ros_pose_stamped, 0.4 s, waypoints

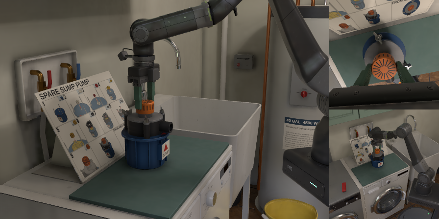R 612 -224 214, 0 0 -100, -72 -69 0, 57. Camera 855 976 530, -24 -93 -27, -97 25 -1
pose: {position: {x: 0.6116, y: -0.2240, z: 0.2144}, orientation: {x: -0.920, y: 0.393, z: 0.001, w: 0.000}}
gripper: {position: 0.0568}

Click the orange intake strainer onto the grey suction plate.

pose: {position: {x: 0.6110, y: -0.2239, z: 0.1965}, orientation: {x: -0.920, y: 0.393, z: 0.001, w: 0.000}}
gripper: {position: 0.0468}
